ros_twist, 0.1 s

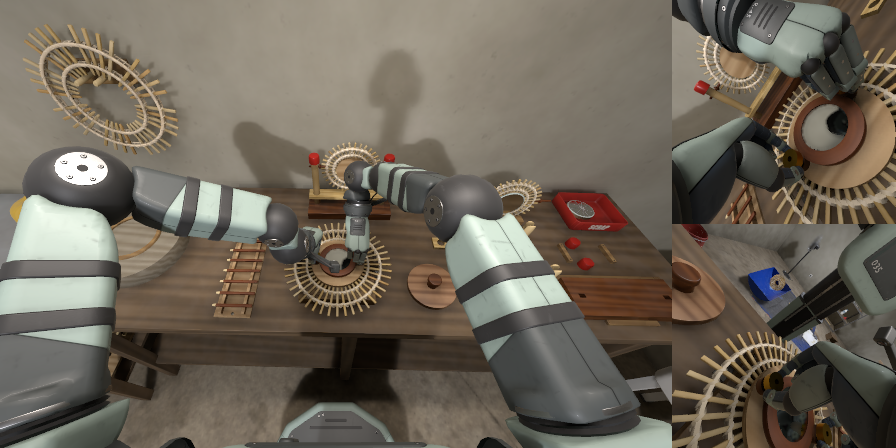R 496 -60 80, 0 0 -100, -100 6 0, 10, tips 13 22 104, 13 54 105, 6 37 59, -9 34 53. L 501 52 79, 0 0 -100, -98 21 0, 10, tips 12 -22 104, 13 -53 105, 6 -37 59, -9 -34 52. Base. Head 0 50. Camera 133 0 649, 63 0 -77, 0 -100 0

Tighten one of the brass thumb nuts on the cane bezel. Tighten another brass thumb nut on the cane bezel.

right_twist: {linear: {x: -0.004, y: -0.001, z: -0.001}, angular: {x: 0.01, y: 0.01, z: -1.87}}
right_gripper: {position: 0.000}
right_thumb: {thumb_x: 0.000, thumb_y: 0.000, thumb_z: 0.000}
right_index: {index_x: 0.000, index_y: 0.000, index_z: 0.000}
right_middle: {middle_x: 0.000, middle_y: 0.001, middle_z: -0.010}
right_ring: {ring_x: 0.000, ring_y: 0.000, ring_z: -0.015}
left_twist: {linear: {x: -0.002, y: 0.001, z: -0.003}, angular: {x: 0.00, y: 0.04, z: -1.74}}
left_gripper: {position: 0.000}
left_thumb: {thumb_x: 0.000, thumb_y: 0.000, thumb_z: 0.000}
left_index: {index_x: 0.000, index_y: 0.000, index_z: 0.000}
left_middle: {middle_x: 0.000, middle_y: 0.000, middle_z: 0.000}
left_ring: {ring_x: 0.000, ring_y: 0.000, ring_z: -0.015}
cmd_vel: {linear: {x: 0.000, y: 0.000}, angular: {z: 0.00}}
head: {pan: 0.00, tilt: 0.00}
